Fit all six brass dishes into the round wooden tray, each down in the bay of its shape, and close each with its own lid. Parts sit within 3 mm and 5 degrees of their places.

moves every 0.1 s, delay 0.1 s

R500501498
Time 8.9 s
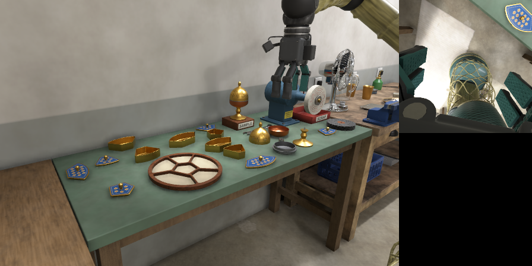C520 R561541443500600500562500578112e637466529

B500500505
B500500519
B500500537
R499501496 B500500551
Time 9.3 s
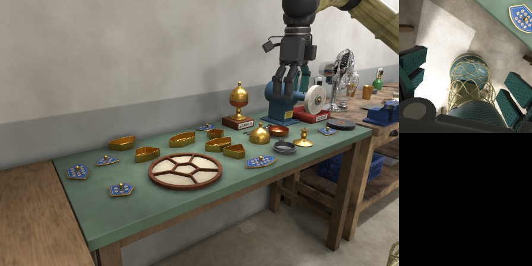C520 R560540438500600499559500581112e634466527

R499501496 B500500560
B500500563
B500500560
B500500550
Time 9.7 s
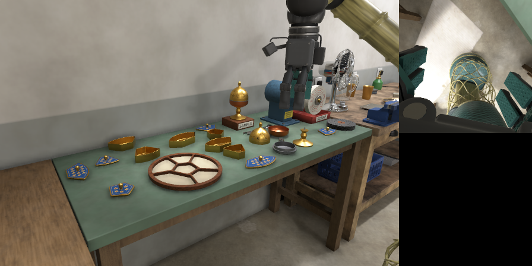C520 R556541413500600500543500590112e614466516

B500500536
B500500519
R501500500
R501500501
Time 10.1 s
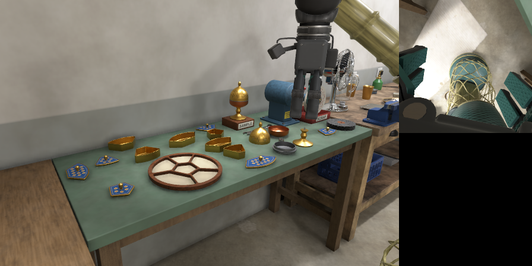C520 R556541401500600500535500594112e602466506

hold
hold
hold
hold
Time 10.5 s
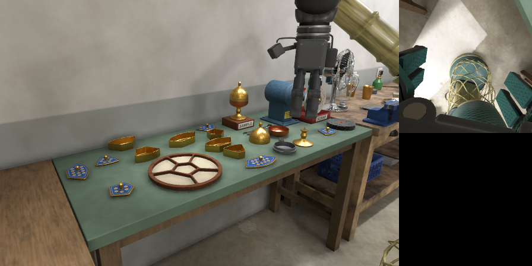C520 R556541401500600500535500594112e602466507

hold
R499503505
R497505513
R494509527500501500500
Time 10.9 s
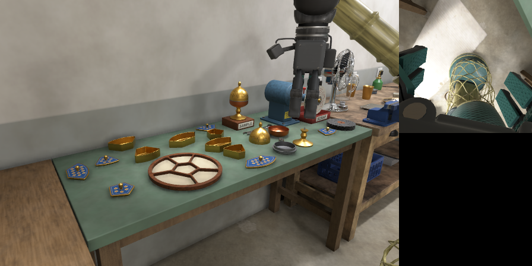C520 R555541403500600500535500594112e602467507

R492512539
R489515548500501500500
R488517553
R488517554501502500500
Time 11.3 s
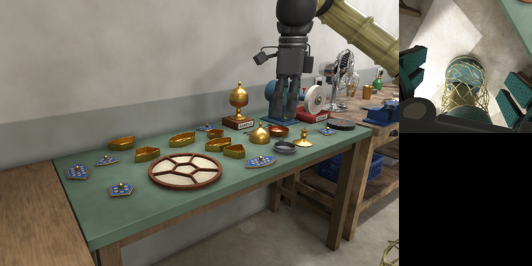C520 R551547422500600499537501593112e605471521

R488516554
R488517554501501500500
R487517554501501500500
R487517554501502500500
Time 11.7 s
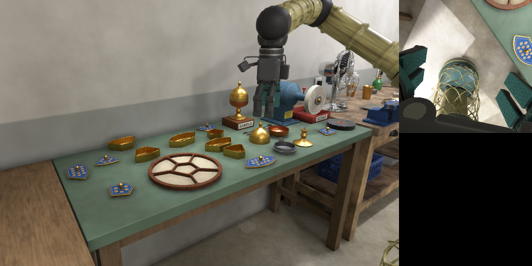C520 R545554447501600499538500592112e612480538

R488517554
R488516554501501501500
R488517555500502501500
R488517554
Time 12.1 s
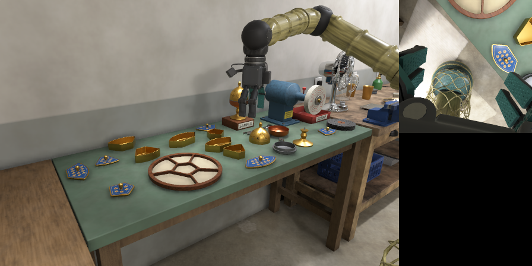C520 R540562471500600499540500592112e621488553

R487517554501502500500
R487517554
R487517554
R488518554501501501500
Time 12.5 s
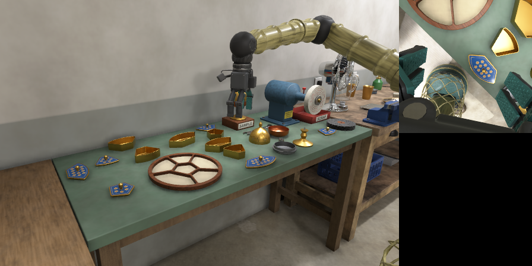C520 R534569496501600499542500591112e628496563

R488518554501502501500
R487518554501502500500
R487517554
R487518554501501501500
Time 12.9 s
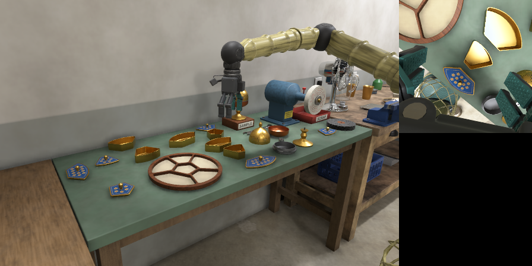C520 R528577520501600499544501590112e634504570

R488519553501502501500
R488519553
R487520553501502501500
R487522553
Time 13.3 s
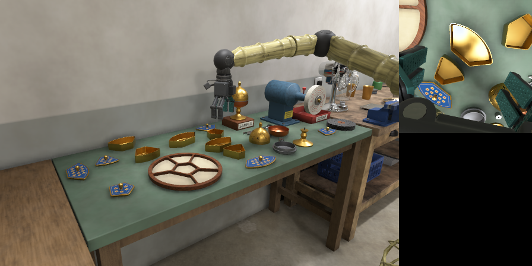C520 R523586545501600499546501589112e638510574

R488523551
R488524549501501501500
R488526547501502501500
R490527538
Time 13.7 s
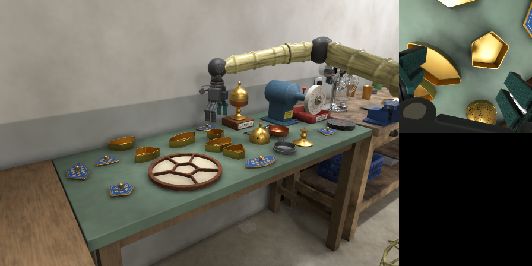C520 R518597568500600499548501588112e637517576

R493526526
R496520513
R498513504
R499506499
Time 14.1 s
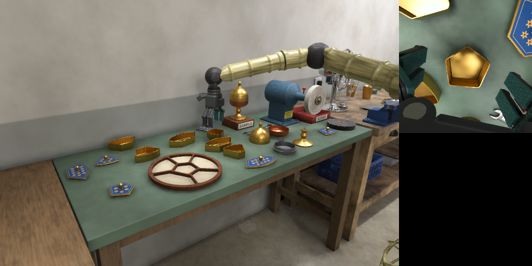C520 R515607579500600499548501588112e634524576

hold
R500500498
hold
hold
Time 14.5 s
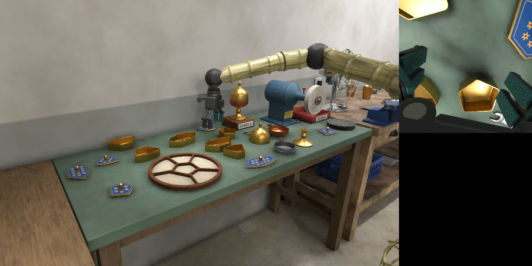C520 R515608579500600500548500588112e634524576

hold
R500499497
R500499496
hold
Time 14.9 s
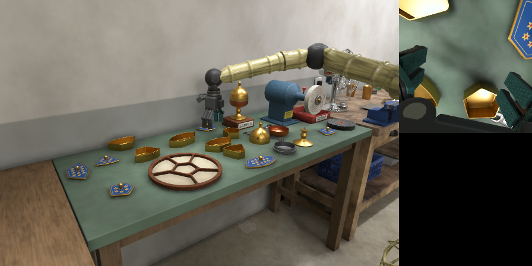C520 R515608578499600500548500588112e634524576

hold
hold
R507499500
R515498501500498500500
R527497504500496500500
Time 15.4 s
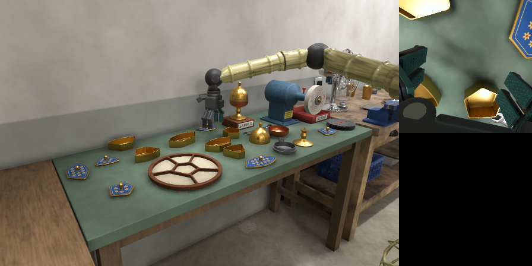C520 R516608578500600500548500588112e635524577

R535496507500494499500
R537497507500494499500
R533499505500495500500
R523502503500496500500
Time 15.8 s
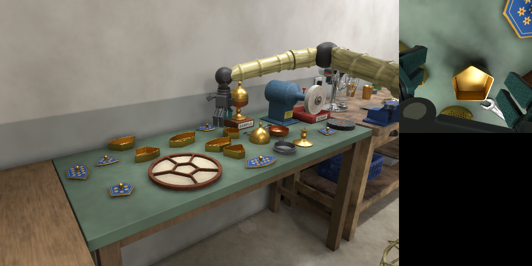C520 R529607581500600500541500591112e648523582

R514503502
R506503500
hold
R501500498
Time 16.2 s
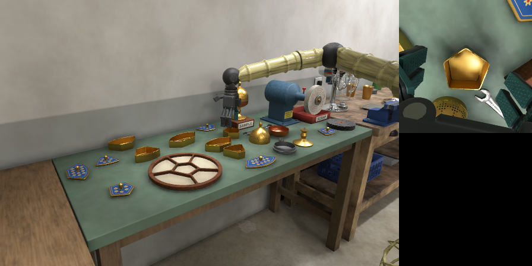C520 R536608583500600500538500593112e654524585

hold
hold
hold
R502507499500499500484
R504514500500498500500
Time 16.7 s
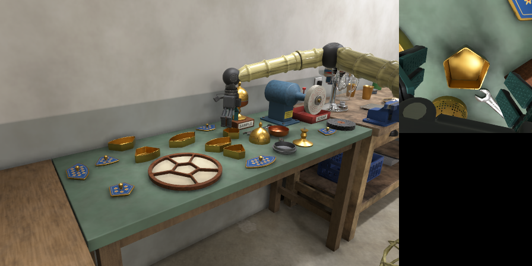C520 R536608583500600500538500592112e655524585

R504521500
R502522499
R501517498
R500510498
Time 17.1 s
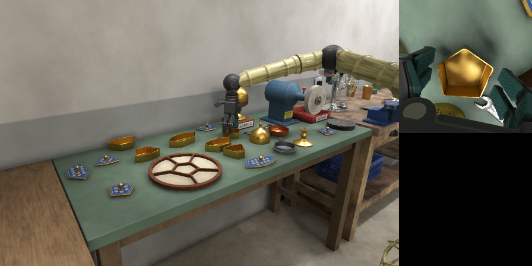C520 R537616583500600500536500593096e654527585

R500504498
hold
R501499499500499500460
R501499499500499500460
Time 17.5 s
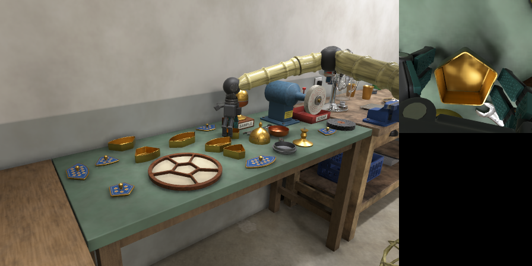C520 R537619583500600500536500593096e654528585

R501500498501500500460
R500500498501501500460
R500500499500500500490
R500500499500500500490
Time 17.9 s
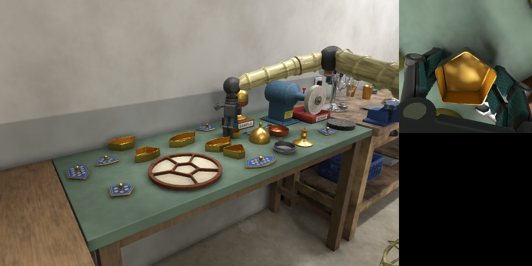C520 R537619583500600500536500593079e654528585

R501500499500500500490
hold
hold
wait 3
R500493499
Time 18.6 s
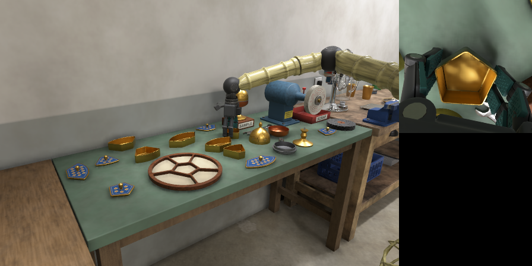C520 R537619583500600500536500593078e654528585

R500485497
R496476489500505500500
R490471479500511500500
R482473466500517499500
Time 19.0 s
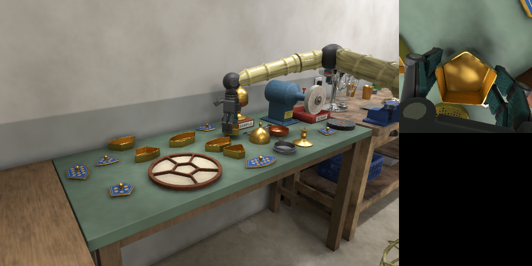C520 R536612581500600500541500591079e654525585

R476478456500523499500
R474485451500526500500
R474488450500527500500e469498486
R474491450500527500500e467499484
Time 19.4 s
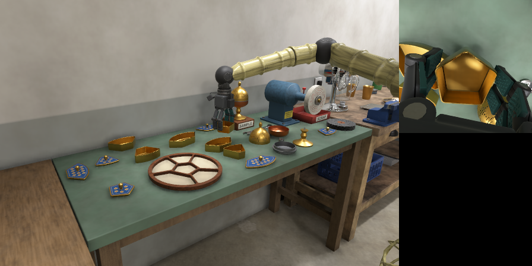C520 R525603562500600500570499571078e643518579

R473494449500527500500
R473495449500527501500
R474496449500527501500
R474498449499527501500
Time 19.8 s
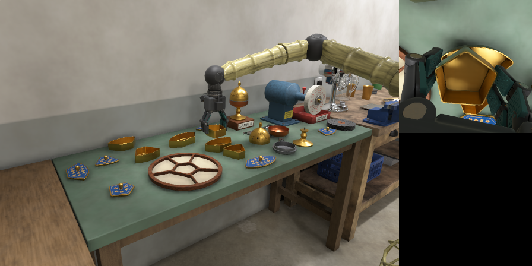C520 R513600540500600501593499537078e628514570

R473499449499527500500
R473501450500527500500
R473502449500527501500
R474504449500527501500
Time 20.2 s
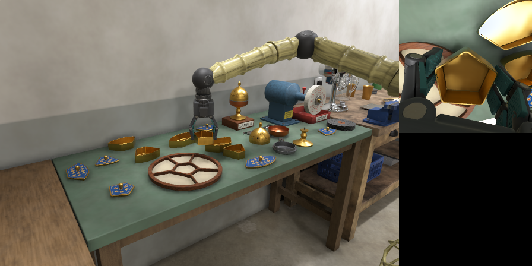C520 R501601518501600500600499496078e612511557

R474505450500527501500
R475509453500525501500
R478513456500523500500
R483517466500518500500
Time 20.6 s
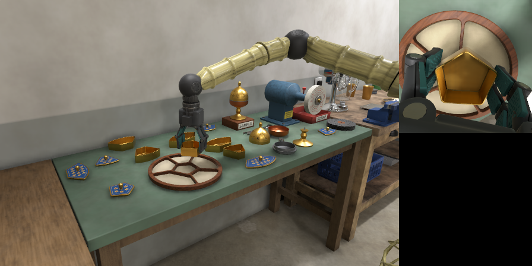C520 R490604497501600500590500457078e597511542

R488519477500513501500
R494516488499507501500
R499511495
R500505499500500501500
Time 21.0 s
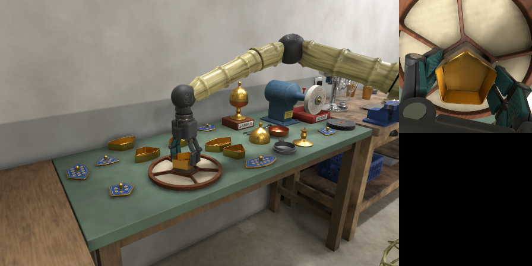C520 R485611489501600500582499443078e589514533

R501501499
hold
hold
hold
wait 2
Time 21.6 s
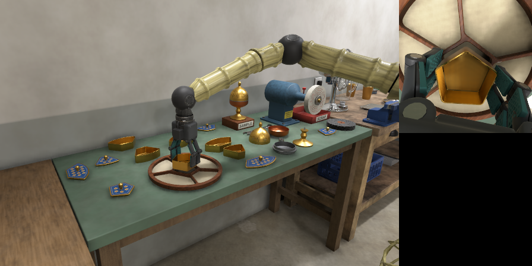C520 R485612489500600500582500443078e589515533

R501500499
hold
hold
R501500499
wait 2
R502501500500501500500
R502502501
R502504500
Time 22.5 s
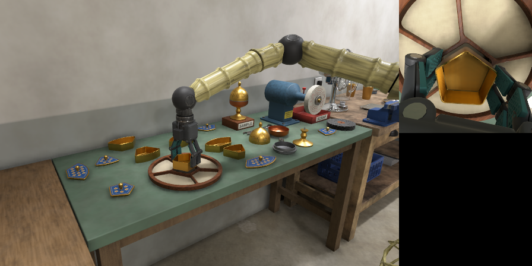C520 R485612489500600500582500442078e589515534

R501505499
R501506499
R500506499
R500506499
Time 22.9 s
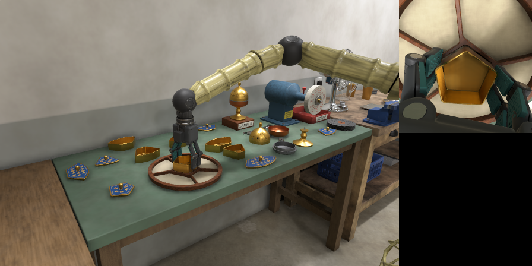C520 R486615490500600500582500442078e589516534

R501505498
R501504498
R501503499
hold
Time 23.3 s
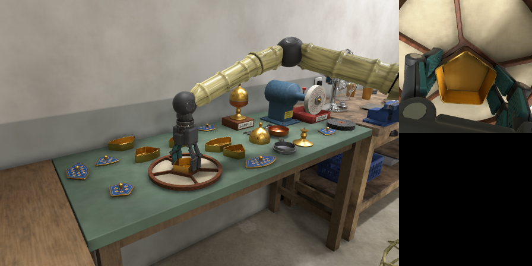C520 R486617490500600500582500442078e589517534

hold
R500501499500500500514
R500501499500500500511
hold
hold
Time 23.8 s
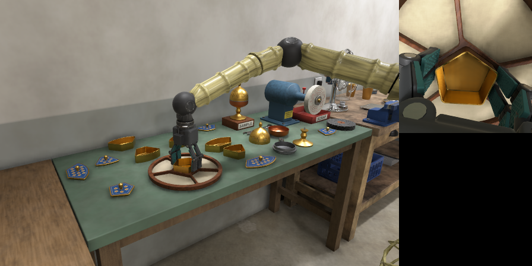C520 R486617490500600500582500442090e589518534

R501495498
R501488498
R504480504500501500500
R509474515500503500500
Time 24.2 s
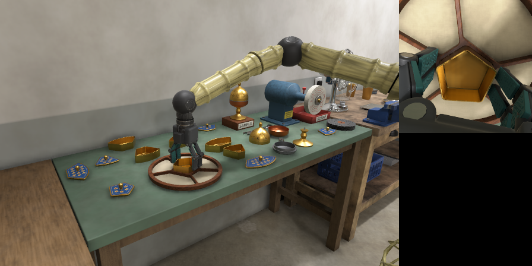C520 R486615490500600500582500442090e589516534

R515473529500504500486
R521477542500506500500
R525482550500507500469
R527486553500507499500
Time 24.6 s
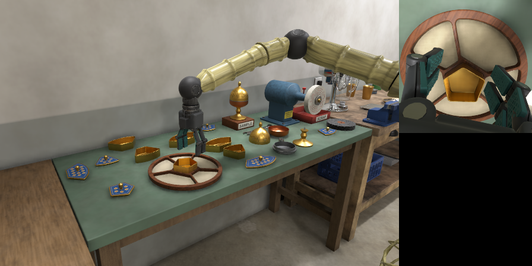C520 R492604502500600500578500437075e598510543

R527490554500508499481
R527494554500508499500
R527496554501508500500
R527500554501508500500
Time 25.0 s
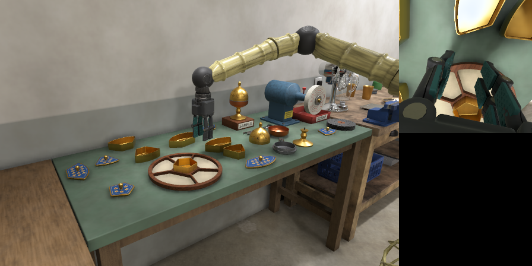C520 R503599526500600500570500428045e614507557

R524506548500507500500
R520513539500505499500
R514516526501503499500
R507515512501502500500
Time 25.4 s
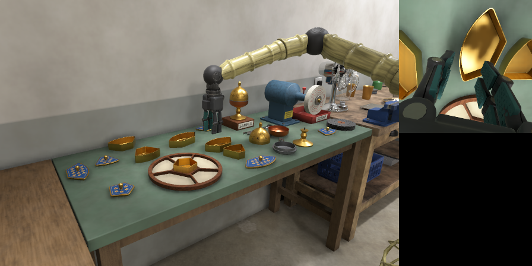C520 R513602548500600500562500422045e627508568

R503510503
hold
hold
hold
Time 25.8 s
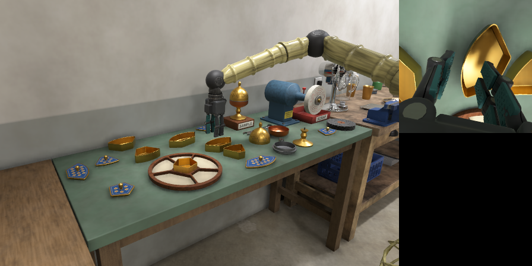C520 R515606551500600500561500421045e629510569

hold
hold
R499500498
hold
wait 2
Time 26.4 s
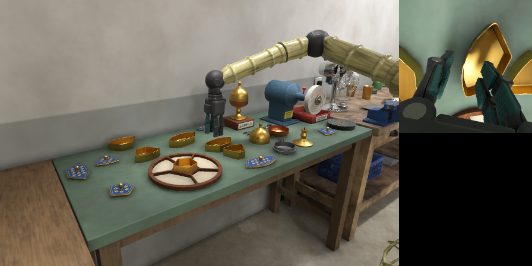C520 R515606551500600500561500421045e628510569

R502506501500500500477
R504513503
R503520502
R502522500
